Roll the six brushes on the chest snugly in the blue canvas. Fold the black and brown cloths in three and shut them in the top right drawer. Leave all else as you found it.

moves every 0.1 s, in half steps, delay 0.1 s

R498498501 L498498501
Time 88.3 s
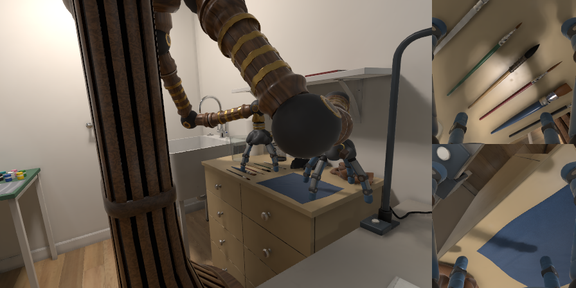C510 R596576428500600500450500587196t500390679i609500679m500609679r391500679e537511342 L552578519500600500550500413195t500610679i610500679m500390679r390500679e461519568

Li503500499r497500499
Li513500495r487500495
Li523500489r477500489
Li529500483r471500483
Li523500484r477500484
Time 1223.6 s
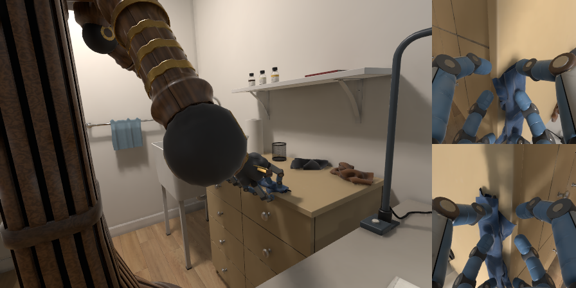C510 R546581446558575532420547536055t500463679i537500679m500537679r463500679e496512321 L524581483557575534509453588055t500537679i537500679m500463679r462500679e454488550

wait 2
R500492500495500509500t500506500i494500500m500495500r506500500 L500492500496500507500t500494500i494500500m500506500r506500500
R502484499491498516500t500511500i489500500m500489500r512500500 L502486501491502516500t500488500i488500500m500512500r511500500
R502482499488498519500t500512500i488500500m500488500r513500500e527496516 L501484502488502519500t500488500i488500500m500513500r512500500
R504484499488498519500t500505500r505500500 L501484502488502519500t500495500m500508500
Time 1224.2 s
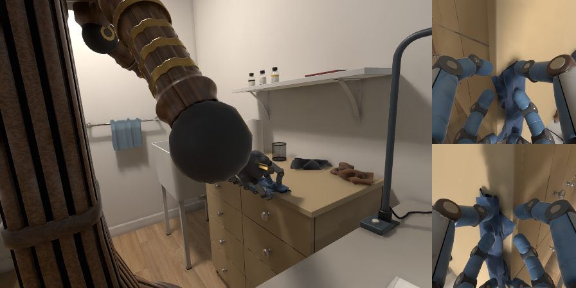C510 R546579446552580529416542534041t500471679i530500679m500531679r470500680e500511323 L525580483551580530513458590040t500529679i530500679m500470680r469500679e454485553

R502484499488498519500t500504498i494500497m500494497r506500497 L502482501488502519500t500496498i494500497m500506497r506500497
R502484499488500519500t500502500i497500500m500498500r504500500 L502484501488500519500t500497500i497500500m500503500r502500500
R508490502492500514500t500501499i498500499m500498499r503500499 L507490504491500516500t500498499i498500499m500503499r502500499
R512496503493500510500t500503499i495500498m500495498r505500498 L511496505497500512500t500497499i495500498m500506498r505500498
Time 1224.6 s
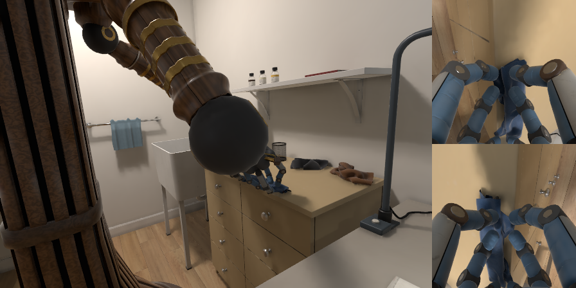C510 R547577445539589522410532530028t500476678i523500678m500524678r477500679e506510327 L525577483539589523519468593027t500523678i523500678m500477679r476500678e454480556

R513498504492502506500t500501500i499500500m500499500r501500500 L513498506497498510500t500499500i499500500m500501500r501500500
R513498506492502506500r501500500 L513498506497498510500i499500500m500501500
R513498506494500507500t500502499i496500499m500497499r504500498 L512498508498500508500t500498499i496500499m500504498r503500499
R513500504494500505500t500506497i490500495m500491496r510500495e512506524 L513498506498500508500t500500501i500500501m500499501r500500501
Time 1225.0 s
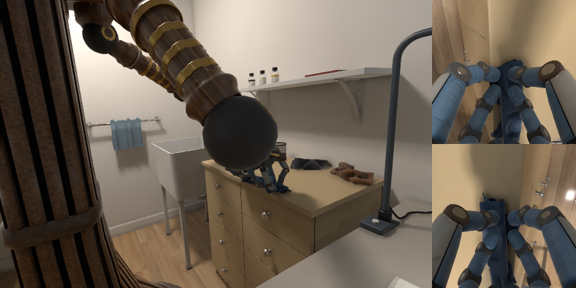C510 R551577446533593517408528529025t500478678i521500678m500522678r480500678e510510332 L529577484531593521521472594022t500522678i521500678m500480678r478500678e457479555

R508502502495502503500t500499501i501500501m500501501r499500501 L507502504t500499500i500501500m500501500r501500500
R499506502t500500501i500500501m500500501r500500501 L501506502499500502500t500497498i497500498m500504498r504500498
R498506501t500503499i497500499m500497499r503500499 L498508499t500500501i501500501m500498501r500500501
R498506501t500499501i503500502m500502502r496500502 L498508499t500501501
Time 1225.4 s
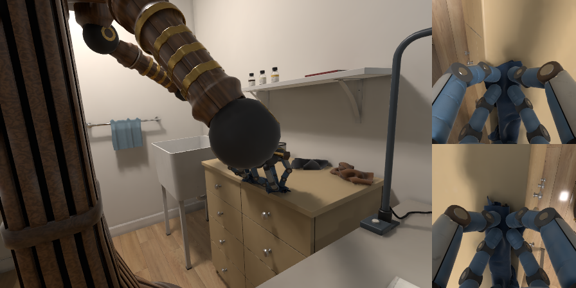C510 R552578446532594514408527529021t500479678i518500677m500519677r482500677e510511334 L530578485529594520522473594017t500520677i519500677m500483677r480500677e457479554

R498506501 L498506501i503500502
R498508501t500497502 L499506502
R498508499 L499508502
R500506500499500502500i501500500m500501500 L498508501499500502500
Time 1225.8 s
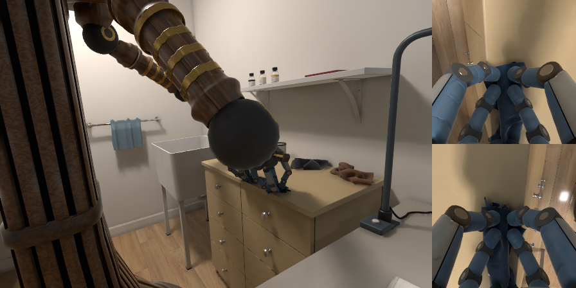C510 R552580447532594514408527529023t500478679i521500679m500520679r479500679e510511334 L530580485529593520522473594022t500521679i521500679m500480678r478500679e457480554

R500504500 Lm500498501
Lm500497502
Ri502500500m501503501r499501500 Lm500496502
Lm500495502
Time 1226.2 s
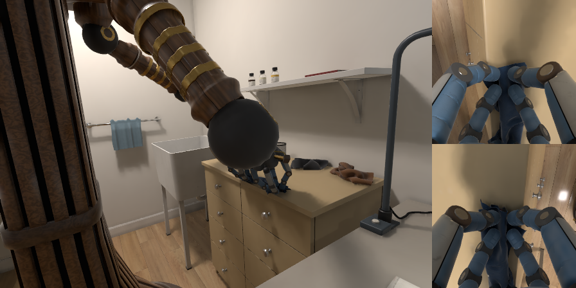C510 R552580447531594514408526529022t500478679i521500678m500520678r479500678e510511335 L530580485528594520522473594021t500521679i521500679m500481677r478501679e457480554

Ri502500501r498501501
Rm501504502 Lm500494503r500498500
Lm500494503
Ri502501502 Lm500493503
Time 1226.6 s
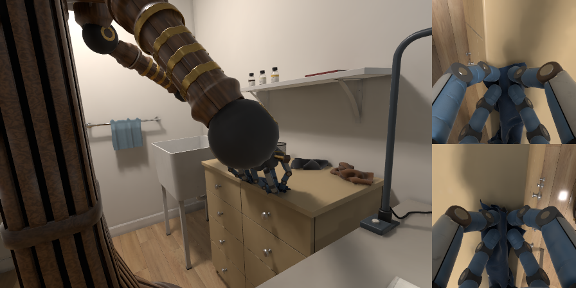C510 R552580447531594514408526529022t500478679i521500678m500520678r478500679e510511335 L530580485528594520522473594022t500521679i521500679m500480678r478500679e457480554

Rt500494500i509501501m501510502r493501500 L498502501t500506500i507500500m501487503r494498499
R502500499498500501500i510501501m501512502r492501500 L499502504499500502500i508500500m501486503r493498499
R504500499497500503500i511500501m501512502r492500500 L500502506i506500501m501486503r493499500
R504500499498500506500t500498500i508500502m501511503r494500501 L500500506497500503500i504500501m501487504r494500501
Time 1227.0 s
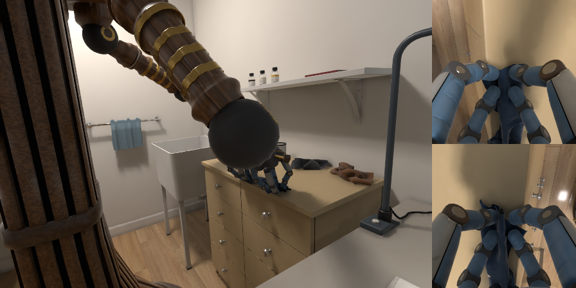C510 R553580447531594513408526529032t500473679i526501678m500525678r473501678e511511335 L530580486528594520522474594032t500527679i526500678m499475677r474499678e457479554

R502502499499500504500i506500502 Li503500501m501489504
Rt500501500i504500501m500506502r499500500 Lr498501501
Rt500505498i496500498m500497499r506499497 L498502501i501500501
R498502499t500508497i491500496m500491497r511499496 Lt500498499i497500499m501499500r502501499
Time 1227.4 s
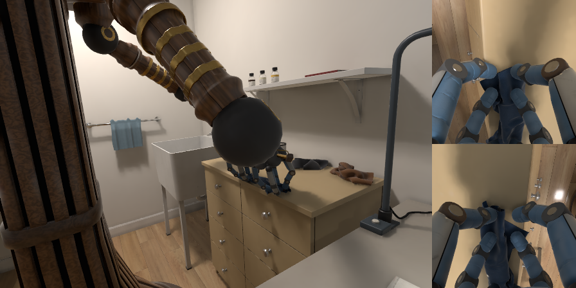C510 R553580446528595513407524528036t500473679i529500678m500528678r470501679e511511336 L530580486527595519522475594036t500527679i528500679m500472678r470499679e457479555

Rt500508496i488500495m500489495r512500495 Lt500494498i492500497m500506498r507501497
R500500500t500504498i492500497m500492497r508500497 Lt500494497i491500496m501508497r508501496
R502498501498500501500t500498500i500499500m500501500r499500500 L499500504499500504500t500499499i497500498m500503499r504500499
R502498499496500505500t500491503i509500504m500510504r491500504 L500498506498500506500t500507501i507500501m500495501r495500501
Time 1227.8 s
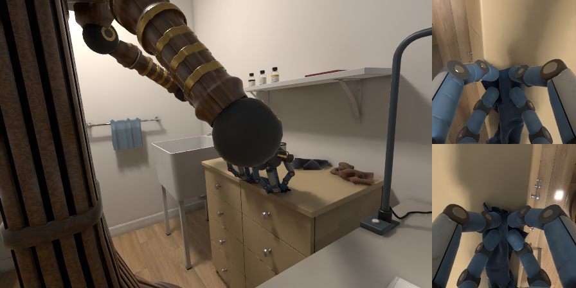C510 R554581446528595512407524528018t500481675i519500674m500518674r482500674e512511336 L530580486526595518522475594025t500522676i521500676m500477676r476500676e457479555

R504498499496500507500t500487504i513500505m500514505r486500505 L502498509496500505500t500511502i512500503m500490502r491500503
R504496499496500505500i511500504 L500498506496500505500t500508502m500491502
R499498502t500495501m500508502r493500502 Lm500494502r494500502
Ri504500501m500506502r496500501 Lm500495502r496500502
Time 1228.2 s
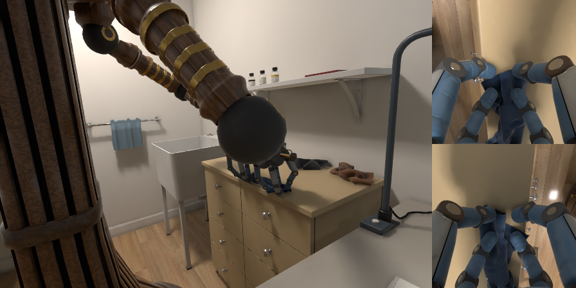C510 R555580446524597510406521528042t500468679i531500678m500529678r469500679e514510338 L531580488522596516523478595043t500532679i531500678m500470678r469500678e457478555

R498500499m500506502r497500501
Rm500506502 Lm501495502r497500501
Rt500499500i503500500m501507502r497500500 Lt500501500i502500501m501494502r496500501
R500502500499500502500t500494500i509500500m501512502r492500500 L499500504499500502500t500506500i506500500m501488502r491500500
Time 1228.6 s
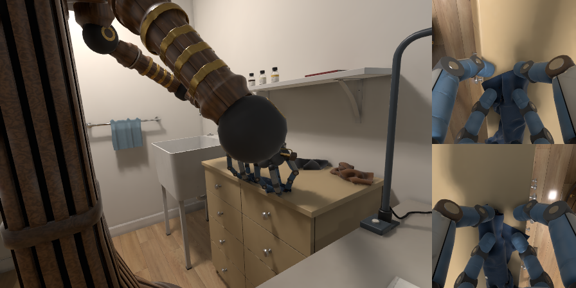C510 R555580446524597510406521528044t500468679i532500679m500531678r467500679e514510338 L531580488522596516523478595044t500533679i532500678m500469678r467500679e457478555

R502502499499500504500i509500500m501513502r491500500 L500500506497500503500m501487502r491500500
R504502499497500503500i508500500m501513502r492500500 L500502506496500505500t500504500i506500500m501487502r491501500
R504502499497500503500i505500501m501511502r497500500 L500502506i502500500m501489502
Rm501510503 L501502504499500504500
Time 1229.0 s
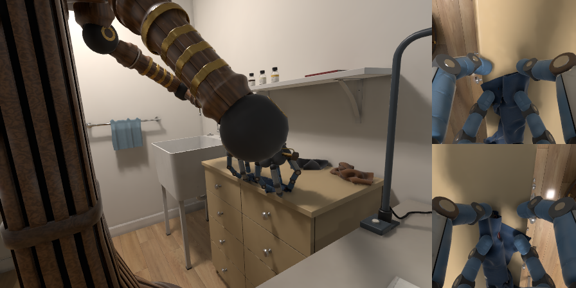C510 R556580446521597508406518527057t500462679i541500678m500538678r459500679e515510339 L531580489519597515524481595057t500538679i538500679m499462678r461499678e457477556

R500502500i501500501r501500500 Lm502491503r495502502
Rr502500500
Ri499500501r502500500 Lm502493503r496502503
Rm501507503r502500500 Lm502494503
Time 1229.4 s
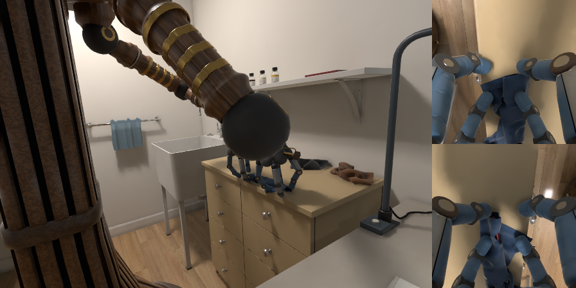C510 R556580446521597508405518527059t500462679i541500679m500540678r460500679e516509339 L531580489518597514524482595059t500538679i538500679m499460678r460499678e457477556

Ri498500500m501506503
Lr497502502
Ri498500500r501500500 Lm502494502
Rm501506503
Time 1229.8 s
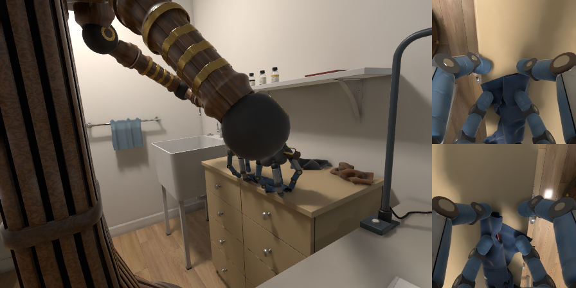C510 R556580446521597508405518527058t500462679i540500679m500540679r461500679e516509339 L531580489518597514524482595058t500538679i538500679m499461679r461499679e457477556

Rm502505503 Lm502495502
Ri499500499 Lr496503502
R498502499 L498502499
R498494499 L498494501m503495502
